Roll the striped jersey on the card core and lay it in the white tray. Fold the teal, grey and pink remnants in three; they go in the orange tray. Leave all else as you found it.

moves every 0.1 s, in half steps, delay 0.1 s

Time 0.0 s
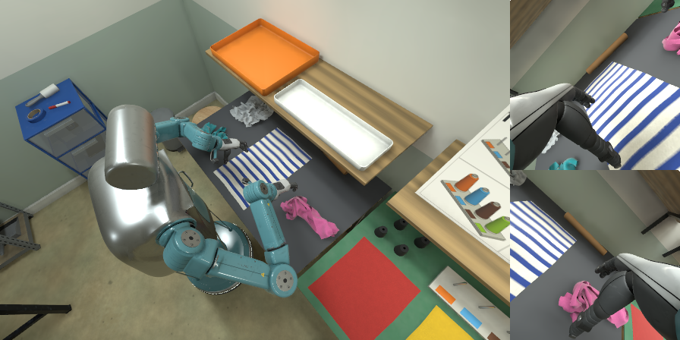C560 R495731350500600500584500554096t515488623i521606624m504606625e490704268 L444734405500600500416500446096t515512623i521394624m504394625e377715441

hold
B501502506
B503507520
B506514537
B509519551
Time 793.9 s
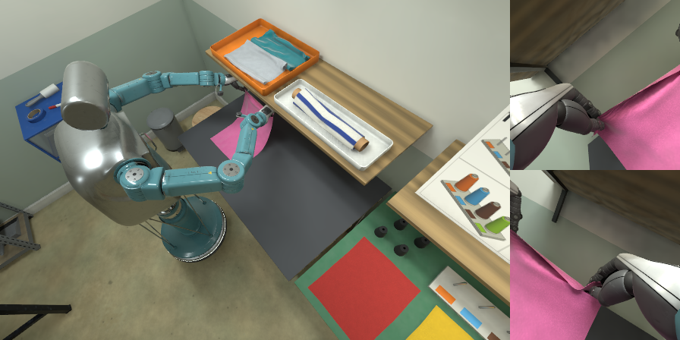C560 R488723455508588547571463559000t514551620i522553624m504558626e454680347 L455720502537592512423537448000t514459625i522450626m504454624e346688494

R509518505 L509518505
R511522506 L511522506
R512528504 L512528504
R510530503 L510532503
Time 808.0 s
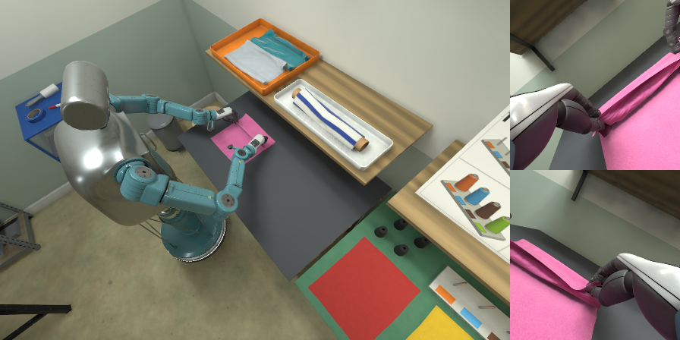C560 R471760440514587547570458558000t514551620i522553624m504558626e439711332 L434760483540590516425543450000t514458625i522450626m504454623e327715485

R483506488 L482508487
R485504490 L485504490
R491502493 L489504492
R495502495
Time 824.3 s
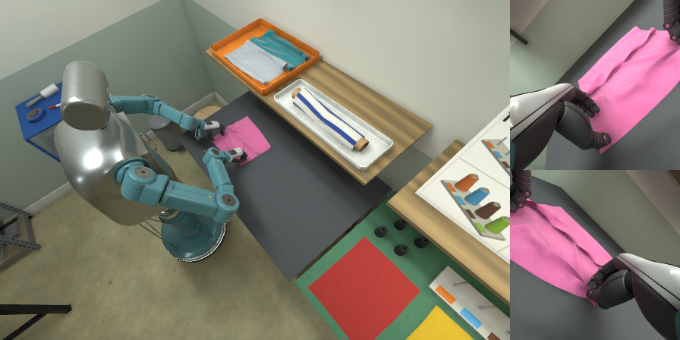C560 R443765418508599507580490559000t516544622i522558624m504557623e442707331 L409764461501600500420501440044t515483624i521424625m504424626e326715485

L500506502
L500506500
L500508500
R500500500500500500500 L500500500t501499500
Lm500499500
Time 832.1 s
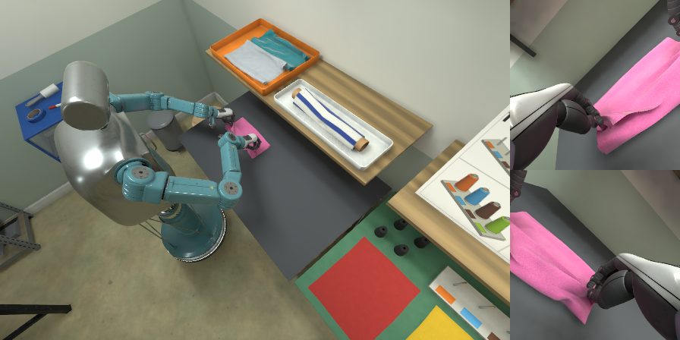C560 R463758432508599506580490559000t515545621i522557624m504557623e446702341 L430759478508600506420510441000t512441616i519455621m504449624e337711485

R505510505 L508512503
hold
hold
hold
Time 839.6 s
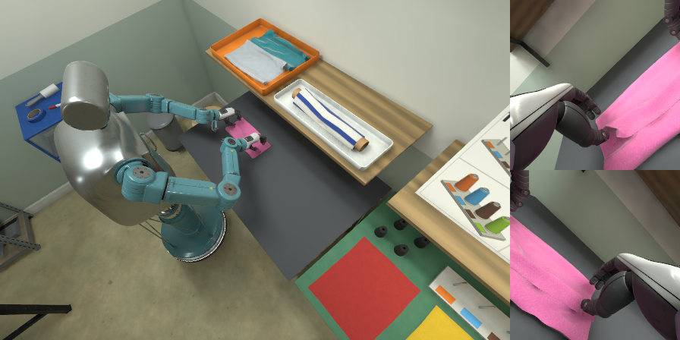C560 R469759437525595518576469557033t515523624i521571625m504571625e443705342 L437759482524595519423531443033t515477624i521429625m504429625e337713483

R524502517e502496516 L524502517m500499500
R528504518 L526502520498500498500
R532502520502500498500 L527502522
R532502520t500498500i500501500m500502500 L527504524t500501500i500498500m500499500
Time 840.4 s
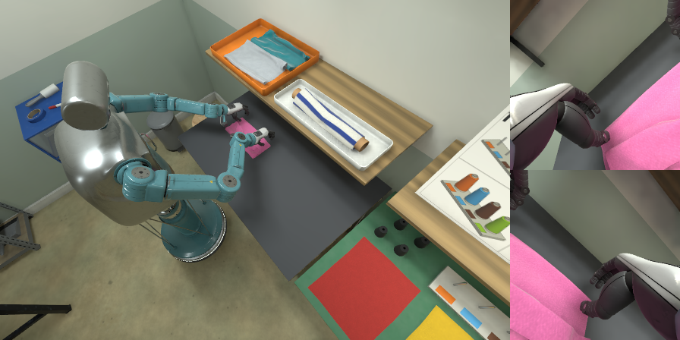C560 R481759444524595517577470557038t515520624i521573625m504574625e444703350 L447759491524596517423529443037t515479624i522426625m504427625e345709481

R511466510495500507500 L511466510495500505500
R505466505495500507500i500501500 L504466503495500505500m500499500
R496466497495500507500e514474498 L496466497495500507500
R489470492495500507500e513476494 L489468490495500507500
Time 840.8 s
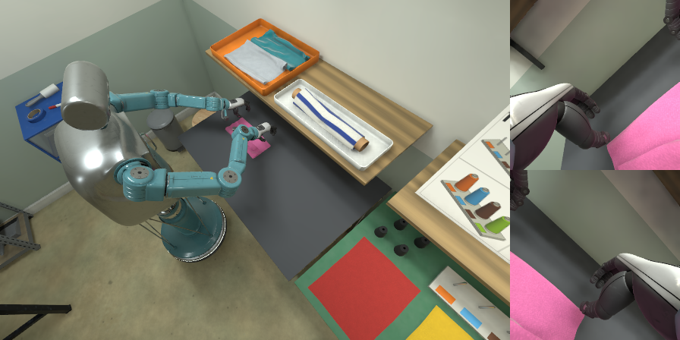C560 R482752445519597514578476558040t515520624i521574625m504575625e446698352 L448752491519597514422524442040t515481624i522426626m504426625e347705483

R481470489495500507500e512480489 L484470486495500507500
R478472487495500507500 L478474483495500507500
R476476487495500507500 L476476481495500507500e494488513
R474482486495500507500 L477482479495500507500e494488511
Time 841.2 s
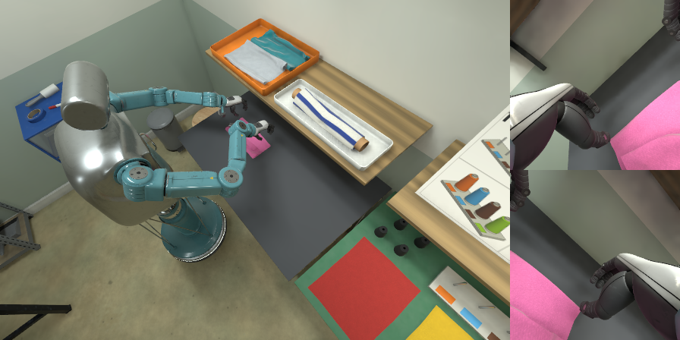C560 R477746443514598510579482559040t515520624i521574625m504575625e448695350 L444746488514598510421518441040t515481624i522426626m504426625e346703486

R474490484495500505500 L479490479495500507500e495496507
R474498484495500505500 L479498479495500505500e493502505
R474502486 L477500479497500506500
R474500486497500504500 L475502478
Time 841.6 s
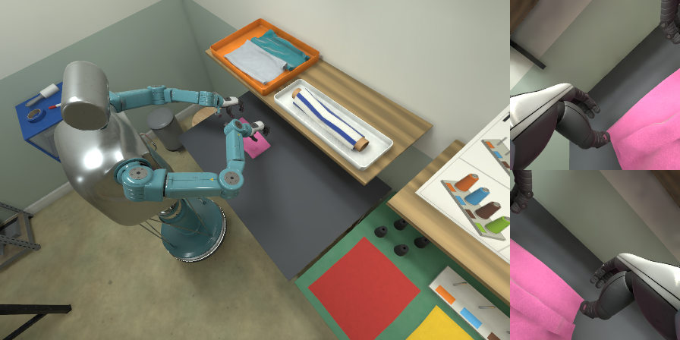C560 R471745439511599508580487559040t515520624i521574625m504575625e449694347 L439745483510599507420513441040t515481624i522426626m504426625e344702487

R472502484497500504500 L475504478497500504500
R472504484497500504500 L477504477
R472506484 L477504479497500504500
R476506487498500502500 L479506479
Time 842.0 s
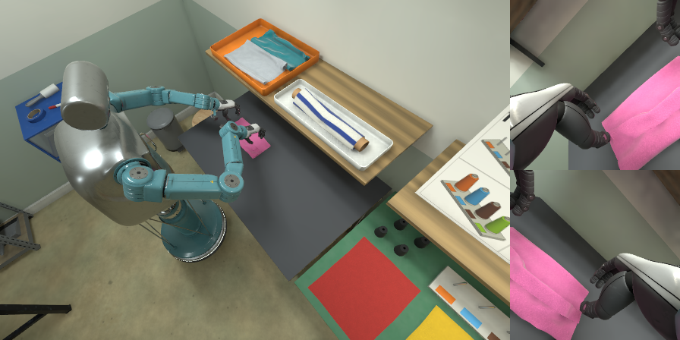C560 R465746436509599506580489559040t515520624i521574625m504575625e449696345 L434746478508599506420510441040t515481624i522426626m504426625e342704488

R482506487498500502500 L482506483
R485504492 L487504488498500502500
R493502495500500502500 L493502495
R498502500
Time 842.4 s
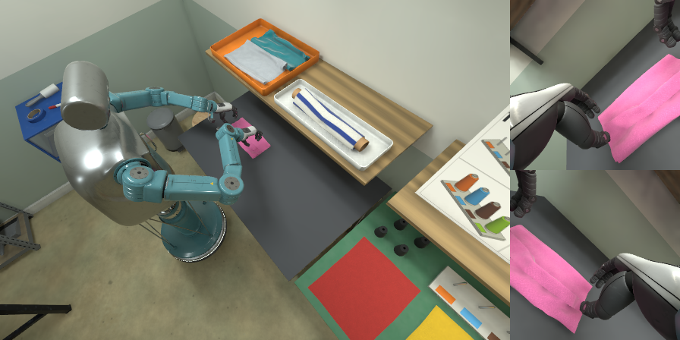C560 R462746434508600505580491559040t515520624i521574625m504575625e448696343 L431746475507600505420509440040t515481624i522426626m504426625e340705488

hold
hold
hold
R498502500500500498500
R498506500503500496500
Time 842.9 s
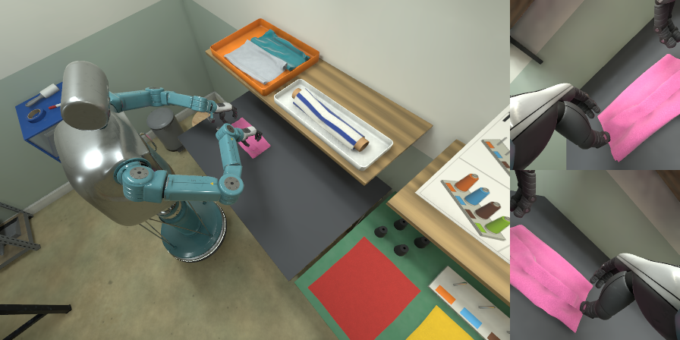C560 R462747434508600506580490559040t515520624i521574625m504575625e448697343 L431746475507600505420509440040t515481624i522426626m504426625e340705488

R498512498503500496500
R498516498505500495500
R498520498505500493500
R498522500507500491500
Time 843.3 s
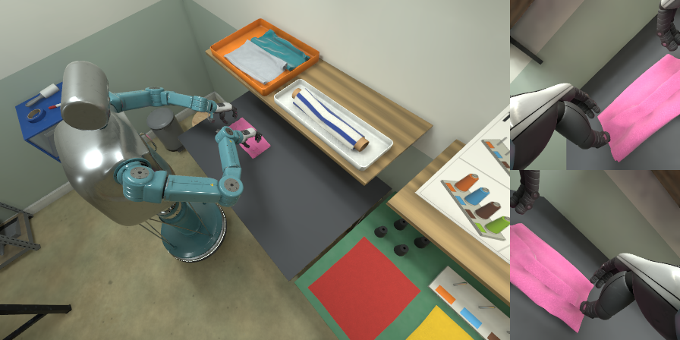C560 R462750434512599508579485559040t515520624i521574625m504575625e447699342 L431746475507600505420509441040t515481624i522426626m504426625e340705488

R498520500507500491500
R498522498505500493500e495510495
R498522500505500493500e496508497
R500522500505500493500
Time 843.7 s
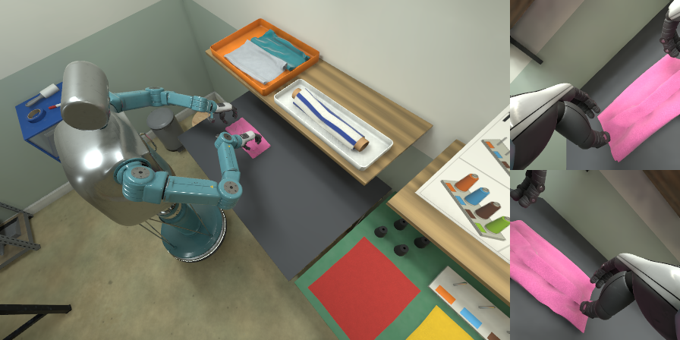C560 R462754434518598513578478558040t515520624i521574625m504575625e446702341 L431746475507600505420509441040t515481624i522426626m504426625e340706488

R498522500505500495500
R500520500505500495500
R502520500
R504518503503500496500
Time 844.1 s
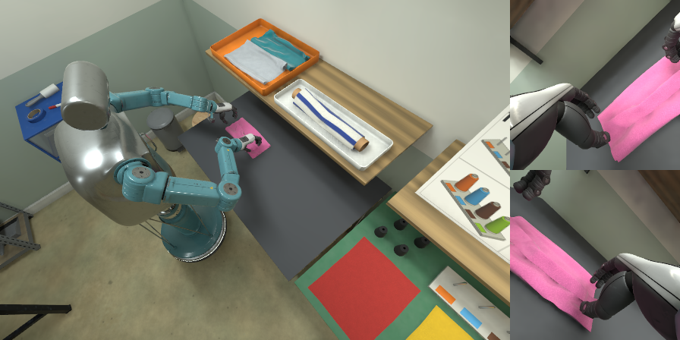C560 R462759434521596516578474557040t515520624i521574625m504575625e444704340 L431746475507600505420509441040t515481624i522426626m504426625e340706488

R509512507
R515508510
R517504510
R517502512
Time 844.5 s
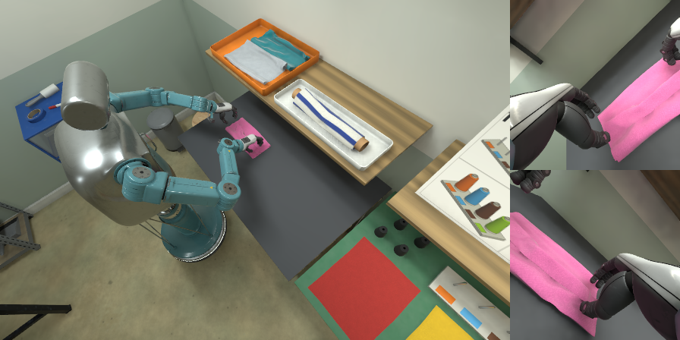C560 R464761436522596516577472557040t515520624i521574625m504575625e444705342 L431746475507600505420509440040t515481624i522426626m504426625e340706488

R517500512
R518498513
R518498513
R517500512
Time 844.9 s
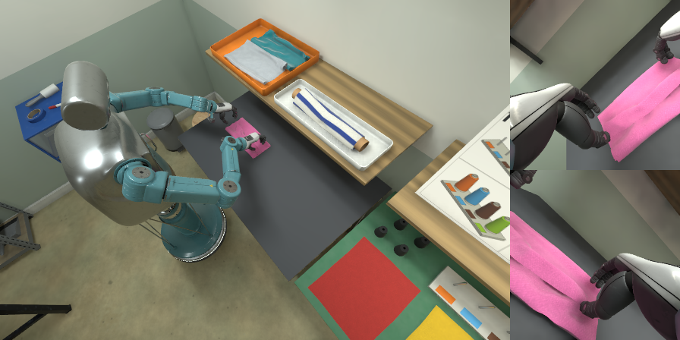C560 R468761438522596516577472557040t515520624i521574625m504575625e444705344 L431746475507600505420509440040t515481624i522426626m504426625e340706488

R517502512
R517500512
R517500512
R517500512
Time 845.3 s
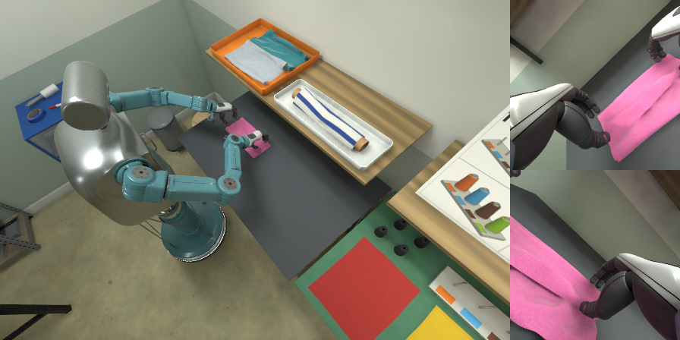C560 R472761441522596516577472557040t515520624i521574625m504575625e444704347 L431746475507600505420509441040t515481624i522426626m504426625e340706488

R517500510
R517500512e504490515
R518500513
R518500513
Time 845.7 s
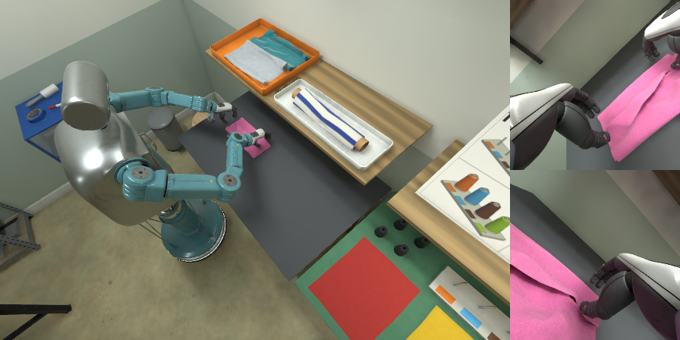C560 R475761444522596516577472557040t515520624i521574625m504575625e444703350 L431746475507600505420509440040t515481624i522426626m504426625e340706488

R517500512
R515500512
R515500510
R515500510
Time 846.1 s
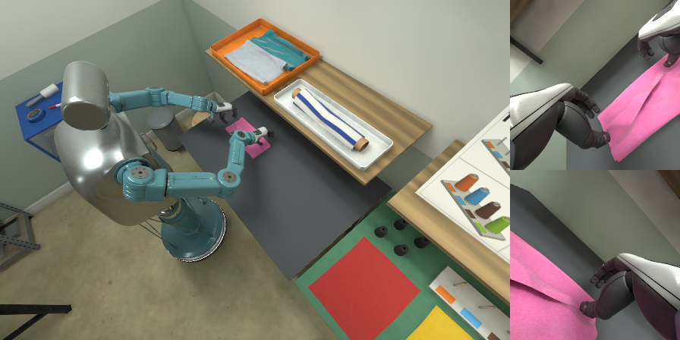C560 R479761446522596516577472557040t515520624i521574625m504575625e444702353 L431746475507600505420509441040t515481624i522426626m504426625e340706488

R511500508
R507500505
hold
R502500500
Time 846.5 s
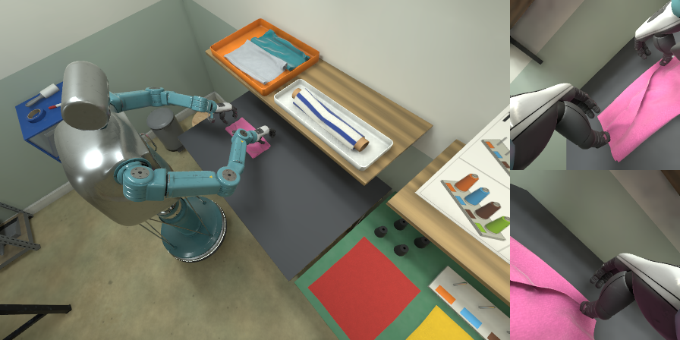C560 R480761447522596517577472557040t515520624i521574625m504575625e443702355 L431746475507600505420509441040t515481624i522426626m504426625e340706488

hold
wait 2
R505492505498500502500
R511484510
R513474510497500504500
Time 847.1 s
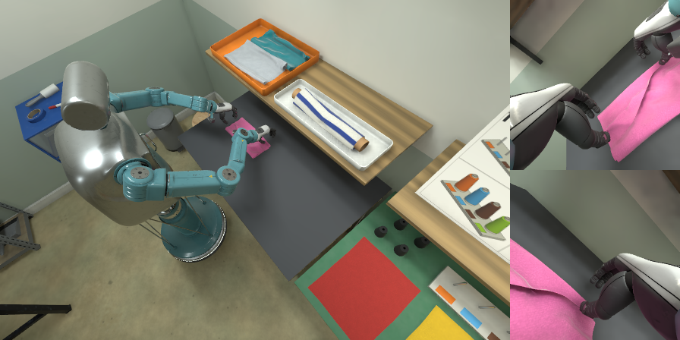C560 R482759448522596516577473557040t515520624i521574625m504575625e444701356 L431746475507600505420509440040t515481624i522426626m504426625e340706488

R509468507495500505500
R498458500495500507500 L500500498
R483456490495498509500
R472458480493500509500e519472478
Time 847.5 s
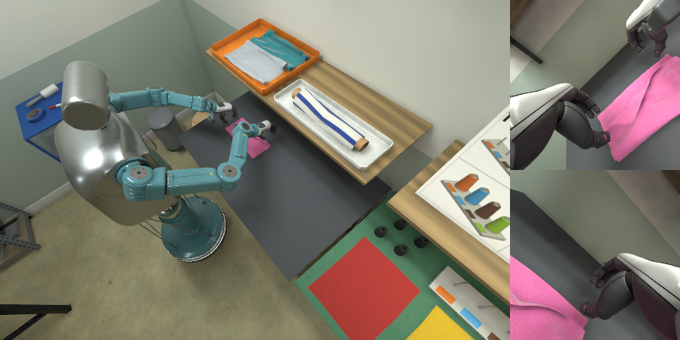C560 R481751448517598512578479559040t515520624i521574625m504575625e446697355 L431746475507600505420509440040t515481624i522426626m504426625e340706488

R465466473493500509500 L500500500
R461478473493500507500
R461490473495500507500
R461496473495500507500
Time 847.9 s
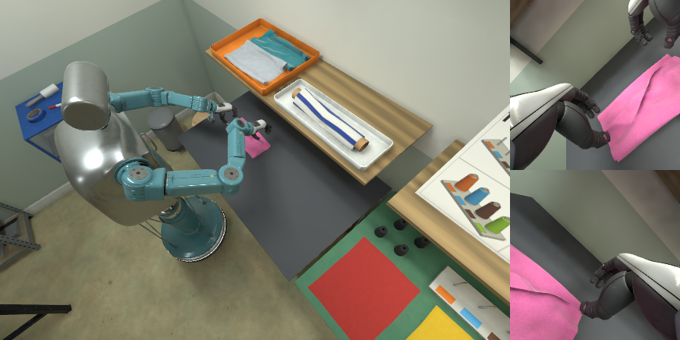C560 R473746442511599508579486559040t515520624i521574625m504575625e449694350 L431746475507600505420509441040t515481624i522426626m504426625e340706488

R460500470
R461502473497500504500
R465502473497500504500
R470502480497500504500
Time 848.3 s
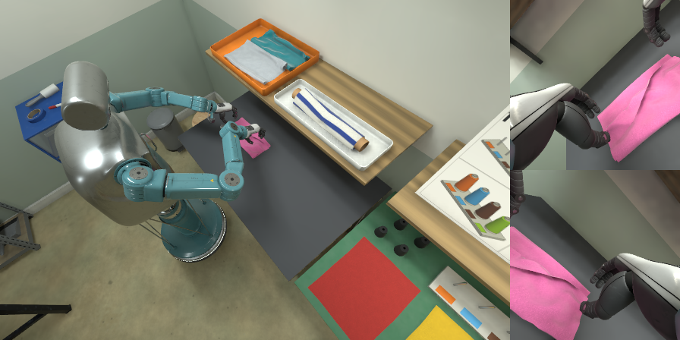C560 R465746436508599506580490560040t515520624i521574625m504575625e449695345 L431746475507600505420509441040t515481624i522426626m504426625e340706488

R478502485
R489502492498500502500
R496500497
Re502492502
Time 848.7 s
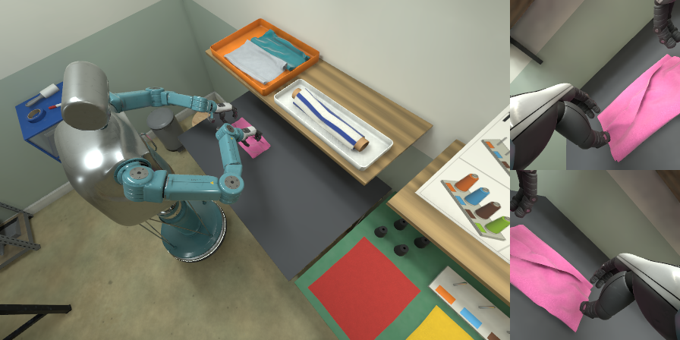C560 R462747434507600505580491560040t515520624i521574625m504575625e449695344 L431746475507600505420509440040t515481624i522426626m504426625e340706488

hold
hold
hold
hold
L503502496500502500500
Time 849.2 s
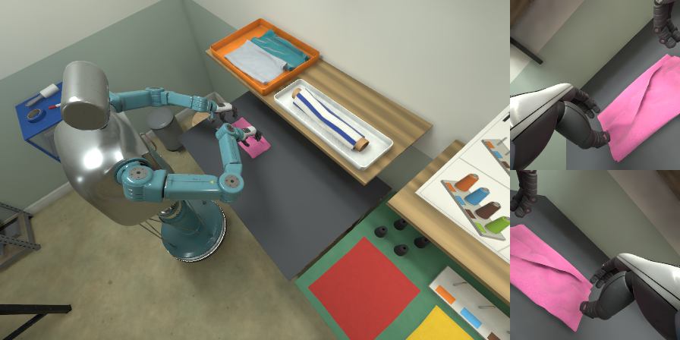C560 R462747434507600505580491560040t515520624i521574625m504575625e449694344 L431747475507600505420509441040t515481624i522426626m504426625e340705488

L507502493502504498500
R502500498 L509504491502508498500
R503500496 L512506487502510498500
R503500496 L514506486501512496500
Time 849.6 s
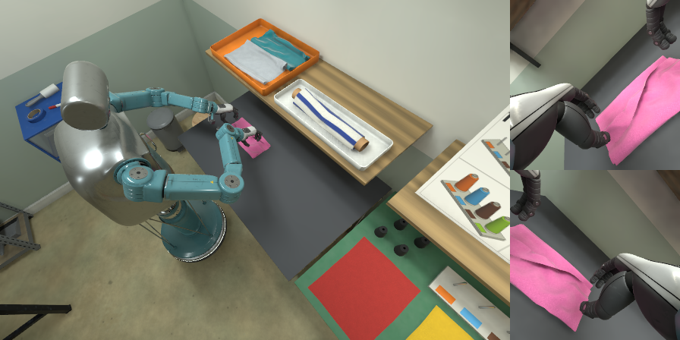C560 R462746433507600505580491560040t515520624i521574625m504575625e450694343 L433747473509599506417510445040t515481624i522426626m504426625e341706487

R501500496 L516506484501514496500
R501500494 L516508484503516496500
R503500494 L517508482503514496500
R503500494 L517510482503514496500
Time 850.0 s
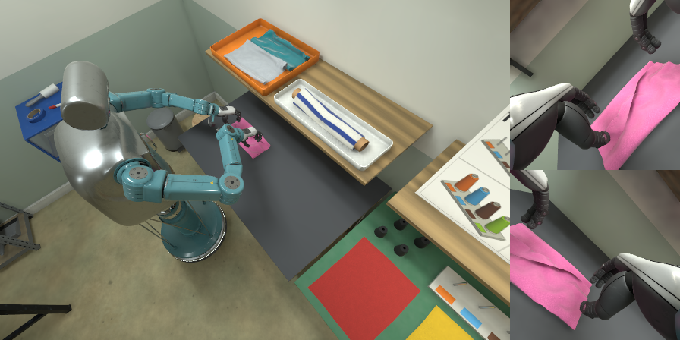C560 R463747432507600505580491560040t515520624i521574625m504575625e450694342 L437749470512599506412513454040t515481624i522426626m504426625e342706486

R503500496 L515510482503514496500
R503500496502500500500 L514510484503514496500e504498501
R503500496 L514510484501514496500
R501500494 L514512484501514496500
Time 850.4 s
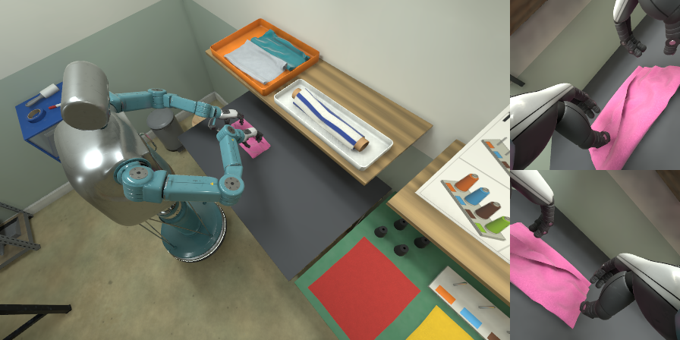C560 R463747432507600506580491560040t515520624i521574625m504575625e450694341 L440751466515599506408516463040t515481624i522426626m504426625e343706485

R501500494 L514512484501514494500
R503500492 L515512482501514494500
R505500493 L515514480503514494500
R505500493 L515514478503514494500
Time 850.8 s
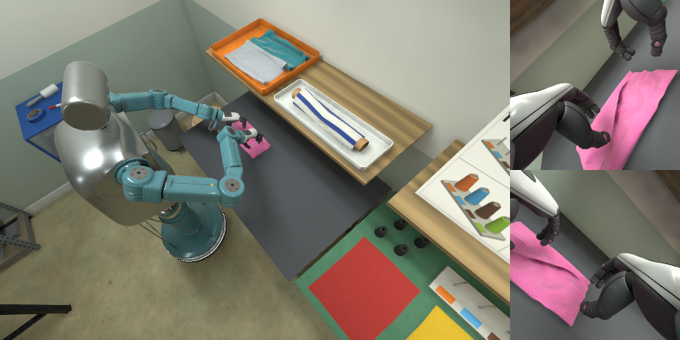C560 R464747430507600506580491560040t515520624i521574625m504575625e450694340 L443754463519598506406520473040t515481624i522426626m504426625e344707484

R503500492 L513516480501514492500
R503500492 L513514482501514492500
R503500494 L512516485501514494500
R501500496 L510516489501512494500
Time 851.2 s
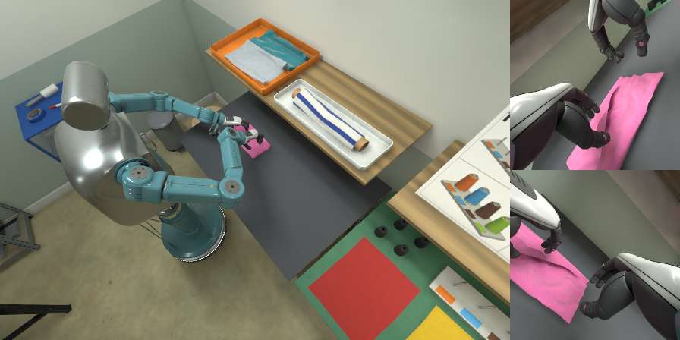C560 R464747429507600506580491560040t515520624i521574625m504575625e450694338 L447757459524597505405525484040t515481624i522426626m504426625e345709482

R501500496 L509516495501510494500
R499500496 L510514503501508496500
R497500496 L515514510
R496500497 L516510514
